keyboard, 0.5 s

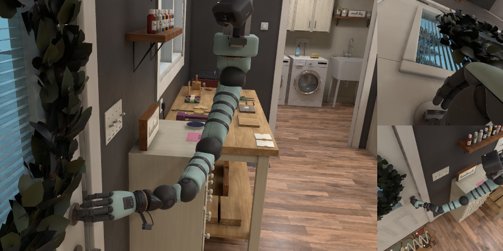R -263 559 882, -98 18 1, -8 -41 -91, 21, tips 14 30 124, 22 64 125, 5 67 125, -12 64 121, -32 64 109. Base. Camera 1599, 1 31 95, 100 -4 0

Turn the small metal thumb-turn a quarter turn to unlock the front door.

> d74 w5 x1 middle 0 -3 0
